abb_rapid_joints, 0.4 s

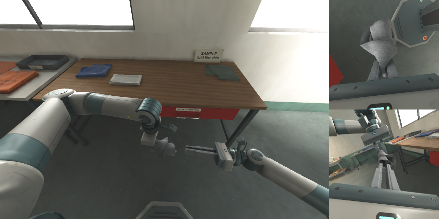R joints 4 58 -38 127 133 -30 119, 384 -93 930, 16 99 -7, 86 -17 -49, 12. L joints 74 26 -88 131 -104 96 5, 410 63 893, 1 0 -100, -99 16 0, 15. Torso joints 720. Base. Head 2 46. Camera 136 1 1446, 69 3 -72, 4 -100 0
T_ROB_R: MoveAbsJ [3.7,58.0,-38.4,127.3,132.6,-29.9,119.4], vmax, fine, tool0;
T_ROB_R: g_MoveTo 12.2;
T_ROB_L: MoveAbsJ [74.1,25.7,-87.6,130.9,-104.3,96.2,5.0], vmax, fine, tool0;
T_ROB_L: g_MoveTo 14.8;
Set_torso [719.8];
Set_base [0.0,0.0,0.0];
Set_head [2.0,46.0];

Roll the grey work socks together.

T_ROB_L: g_MoveTo 9.7;
Set_base [-0.2,0.1,0.0];
Set_head [2.2,46.0];
